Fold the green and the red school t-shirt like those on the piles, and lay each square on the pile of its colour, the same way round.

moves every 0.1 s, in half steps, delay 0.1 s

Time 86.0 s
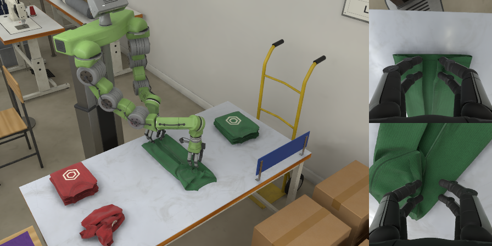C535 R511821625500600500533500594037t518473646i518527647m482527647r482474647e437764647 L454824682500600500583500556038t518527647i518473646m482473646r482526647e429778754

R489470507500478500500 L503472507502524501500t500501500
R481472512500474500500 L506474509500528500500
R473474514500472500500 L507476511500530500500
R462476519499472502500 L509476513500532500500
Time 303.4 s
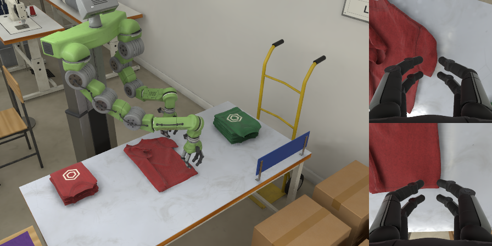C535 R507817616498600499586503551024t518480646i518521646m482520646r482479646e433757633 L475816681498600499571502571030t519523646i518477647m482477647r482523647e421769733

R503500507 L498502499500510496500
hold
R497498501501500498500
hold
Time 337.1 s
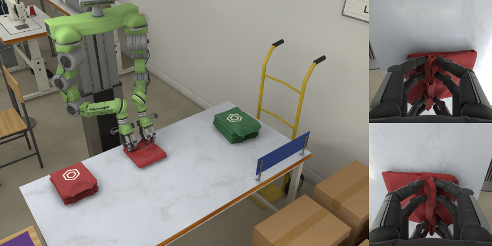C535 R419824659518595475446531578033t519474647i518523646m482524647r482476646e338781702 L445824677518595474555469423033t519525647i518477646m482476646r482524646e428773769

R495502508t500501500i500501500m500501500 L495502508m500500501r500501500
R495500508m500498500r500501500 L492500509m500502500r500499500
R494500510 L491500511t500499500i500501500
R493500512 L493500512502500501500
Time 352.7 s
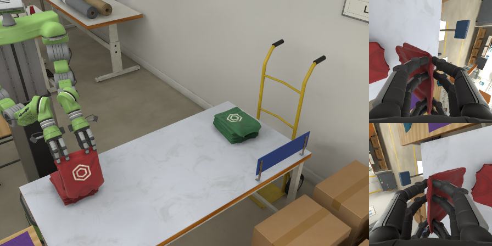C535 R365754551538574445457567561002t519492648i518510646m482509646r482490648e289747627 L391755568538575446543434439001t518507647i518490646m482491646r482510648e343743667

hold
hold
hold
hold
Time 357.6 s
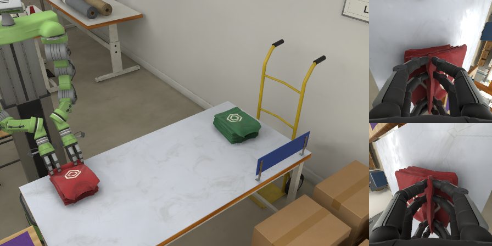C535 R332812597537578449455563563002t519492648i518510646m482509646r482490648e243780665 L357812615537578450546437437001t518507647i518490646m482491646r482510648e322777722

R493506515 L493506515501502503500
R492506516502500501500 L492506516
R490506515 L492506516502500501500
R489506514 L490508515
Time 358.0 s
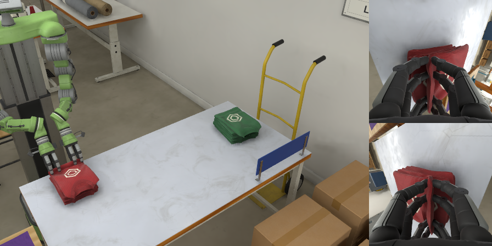C535 R331813599537578449454563563002t519492648i518510646m482509646r482490648e241780666 L356813617536578449546438437001t518507647i518490646m482491646r482510648e322777724

R490506513 L490506513
R492506509502498501500 L494506510502500501500
L496506507
hold
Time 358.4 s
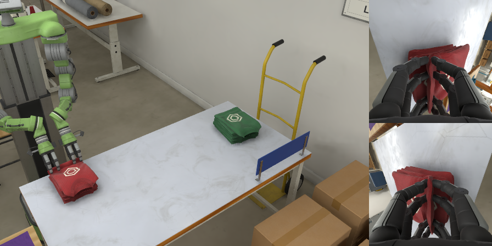C535 R330814602537578450454563563002t519492648i518510646m482509646r482490648e239780667 L354814620536579450546438436001t518507647i518490646m482491646r482510648e321777726

hold
hold
R499502502 L501502503
R499498502503502502500 L499500502
R499494502 L499496502
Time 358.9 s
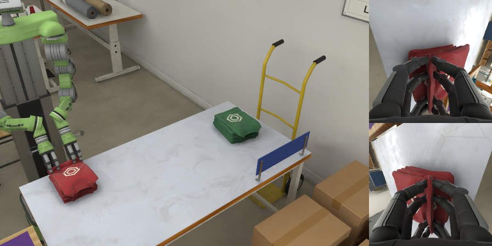C535 R330813602536579450454562564002t519492648i518510646m482509646r482490648e239780667 L354813620536579450546438436001t518507647i518490646m482491646r482510648e321777726

R500490504 L499490502502498501500
R496492507501500503500 L497492505
R494494510501500503500 L494494510502500501500
R492498514502500501500 L492498514
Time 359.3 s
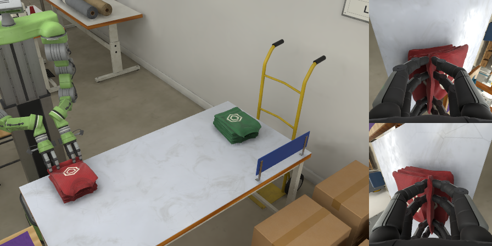C535 R329812603535580451453561564002t519492648i518510646m482509646r482490648e240780666 L354812620536579451547439436001t518507647i518490646m482491646r482510648e321776726

R492498514502500501500 L492498514502500501500
R490500513 L490500513
R491502511 L491502511
R492502509502500501500 L492504509
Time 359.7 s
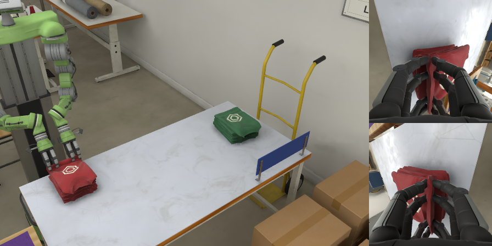C535 R327812605535580451453560565002t519492648i518510646m482509646r482490648e238779667 L352812623535580452547440435001t518507647i518490646m482491646r482510648e321776728

R495502508 L495502508
hold
hold
hold
R497498501498498499500 Li500544468
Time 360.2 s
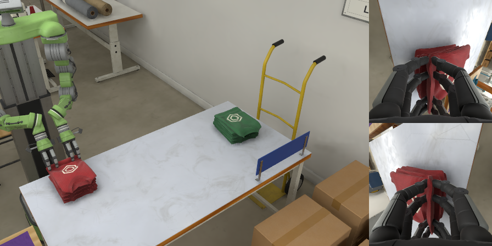C535 R327813606534581452453559565002t519492648i518510646m482509646r482490648e237779668 L351813624535580451547440435001t518507647i518490646m482491646r482510648e321776729

Rt500527483i500464477m500464477r500536475 L499498502t500474483i500537476m500536476r500462473
Rt500508493i500486492m500486492r500515490 L498496503t500493494i500515492m500514492r500484490
R498496503t500491498i500507500m500508500r500493498 L498494503t500510499i500494499m500492500r500506498
R498494503t499488499i500513501m500513501r500489499 L498494503t500514500i500488501m500487501r500511499
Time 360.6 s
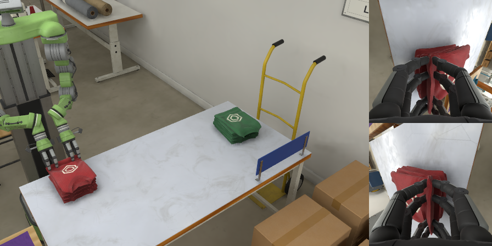C535 R326812606535580452453560565005t519489646i518509645m482510645r482488646e236779668 L351812624535580452547440435004t518510646i518491645m482491645r482512647e321776730

R498492503t499488500i500515502m500514501r500488500 L496494502t500514500i500485501m500485501r500512499
R498494503 L495494504502500501500t500508500i500490501m500490501r500509500
R497496505t500498500i500503500m500503500r500497500 Lt500501500i500497500m500497500r500503500
R496496507502500501500i500499500m500499500r500501500 L497496505502500501500m500501500r500499500
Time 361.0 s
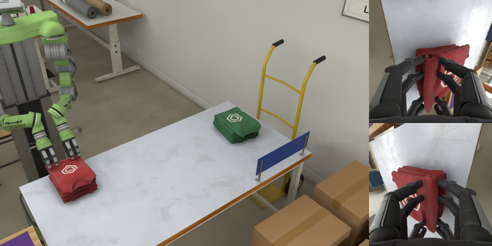C535 R326811607535580451452560565030t518477646i518523647m482523646r482477646e236779668 L351811625535581452548441435029t518523646i518477646m482477646r482523646e321776730

R495498508t500502500 L495498508502500501500
R492498509503500502500 L493498512503500502500i500501500
R490498513505500503500 L489500514505500503500
R489498517507500504500 L488498516507500504500
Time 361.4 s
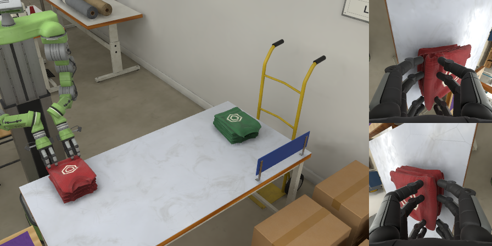C535 R325811609534582454452557566026t518479646i518521646m482521646r482479646e235779668 L349811627534582454548443433027t518522646i518478646m482479646r482521646e321775730

R487498520508500505500 L487498518507500507500
R485496521508500505500 L486494519507500507500
R485492521510500506500 L486492522508500505500
R487484520509500508500 L487484520508500505500
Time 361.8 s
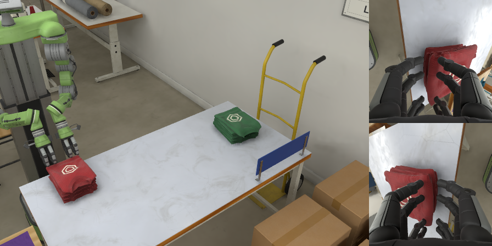C535 R322810613530586459449551570026t518479646i518521646m482521646r482479646e235778668 L346810631530586459551449430027t518522646i518479646m482479646r482521646e321774731

R489474517507500507500 L487476518510500506500
R490462515508500505500 L489462514508500505500
R490448513508500505500 L493448512508500505500
R492438509507500504500 L494438510507500504500
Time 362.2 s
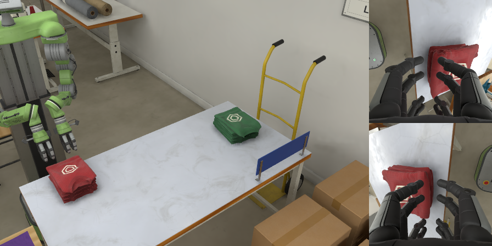C535 R319803616527589464447545572026t518479646i518521646m482521646r482479646e237775667 L344803634526590464553456428027t518522646i518479646m482479646r482521646e321771729

R496434507 L496432507505500503500
R497438505e513490494 L497436505e502470482
R498446503501500503500 L498448503
R499468502 L497470501
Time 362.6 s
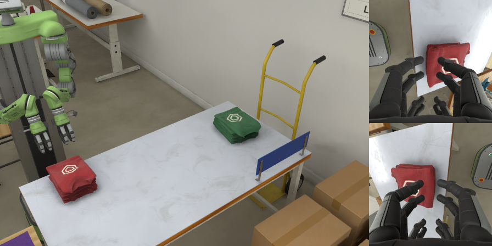C535 R319790617526590466447543573026t518479646i518521646m482521646r482479646e241772666 L343790635525591466553458427027t518522646i518479646m482479646r482521646e322766726

L499490502
L499498502
hold
Rt500496500i500503500m500504500r500497500 Lt500503500i500497500m500497500r500504500
R498500503502500501500t500491500i500509500m500509500r500491500 L498502503501500503500t500509500i500491500m500491500r500509500
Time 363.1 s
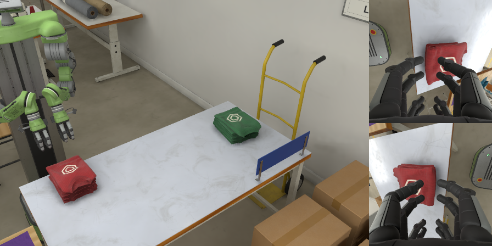C535 R319789617525591466446542573026t518479646i518521646m482521646r482479646e242771665 L343789635525591466553458427027t518522646i518479646m482479646r482521646e322765725

R496502507503500502500t500486500i500514500m500514500r500486500 L496504507502500504500t500514500i500486500m500486500r500514500
R494506510505500503500t500483500i500517500m500517500r500483500 L494506510505500503500t500517500i500483500m500482500r500517500
R493510512505502503500t500482500i500519500m500518500r500481500 L491508511507500504500t500517500i500481500m500481500r500518500
R491510511507502504500t500482500i500519500m500519500r500481500 L490510513507500504500t500518500i500481500m500481500r500519500
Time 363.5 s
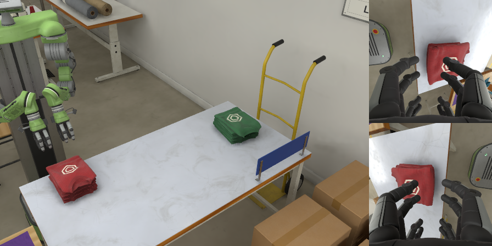C535 R318790619523592468446539574058t518462646i518536647m482536646r482464646e242771665 L342790636523592469554461426058t518538647i518464647m482463647r482536646e322765725

R491512511507500504500t500483500i500519500m500519500r500481500 L490510513507500504500t500518500i500481500m500481500r500519500
R492512514507500504500t500483500i500519500m500519500r500481500 L491510511507500504500t500518500i500481500m500482500r500519500
R492512514507500504500t500485501i500519500m500519500r500481500 L493512512506500506500t500515500i500481500m500482500r500519500
R493512512507500504500t500484500i500517500m500517500r500483500 L493514512506500506500t500514501i500483500m500483500r500517500
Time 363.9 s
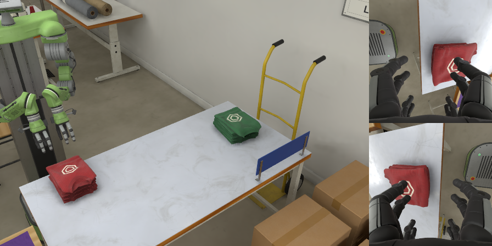C535 R316792621520594473445534576104t518440647i518560647m482560647r482440647e242770666 L340792639520594473556467424105t518561647i518440647m482440647r482560647e321764726

R494512510508500505500 L493514512507500504500t500508501
R494514510507500507500t501493500 L493514512507500504500t500508500
R493514512506500506500t501498500i500501500m500501500r500499500 L491514511506500506500t500504499i500499500m500499500r500501500
R493516512507500504500 L491516511507500507500t500502499
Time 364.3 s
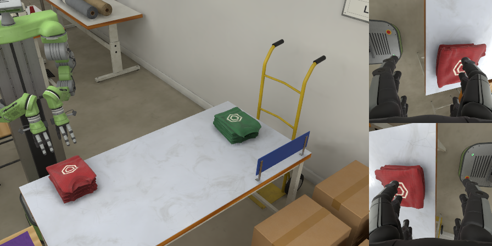C535 R315795623516596478444527578126t518426647i518574647m482574647r482426647e242770665 L339795641516596478557472422126t518574647i518426647m482426647r482574647e321764726

R491518511507500504500 L493518512508500505500
R491518511507500504500 L493518512507500504500
R493518512507500504500 L494518510507500504500
R494520510507500504500 L494520510507500504500
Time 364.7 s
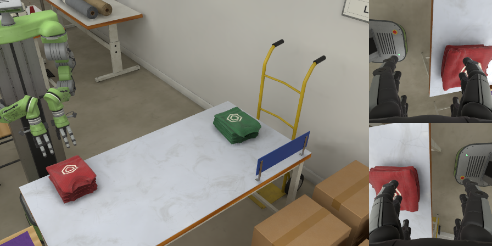C535 R313799625513598482443522579126t519426647i518574647m482574647r482426647e241770666 L337799643512598483558479421126t518574647i518426647m482426647r482574647e321764726

R492520509506500506500 L494520510507500504500
R492520509506500506500 L492520509506500506500
R495520508507500504500 L492520509506500506500
R495520508507500504500 L495520508505500503500
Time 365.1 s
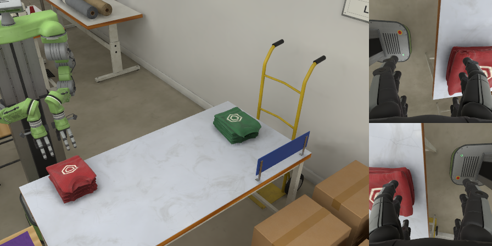C535 R311804627509599487442516580126t519426647i518574647m482574647r482426647e241770666 L336804645508599488558485420126t518574647i518426647m482426647r482574647e321765726

R495520508507500504500 L496520507505500503500
R496520507507500504500 L496520507507500504500
R497522505505500503500 L494520506507500504500
R497522505505500503500 L495522504505500503500
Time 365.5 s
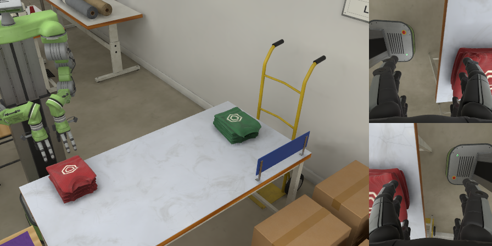C535 R311808629506600492442510581126t519426647i518574647m482574647r482426647e241771666 L335808647506600492559490420126t518574647i518426647m482426647r482574647e321766725

R497522505505500503500 L497522505502500504500
R497522505505500503500 L497522505502500504500
R497522505503500502500 L497522505505500503500
R498522503503500502500 L498522503505500503500
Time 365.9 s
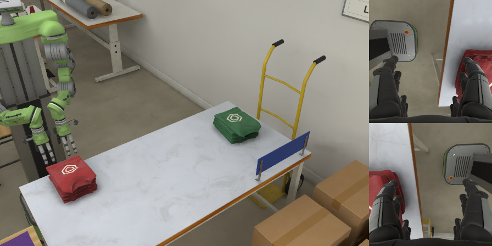C535 R310813630503600496442506581126t519426647i518574647m482574647r482426647e242772665 L334813648503600495559494419126t518574647i518426647m482426647r482574647e321767725

R499522502503500502500 L499522502503500502500
R500522500503500502500 L500522500503500502500
R500522500 L500522500
R498518499502500501500 L500518500
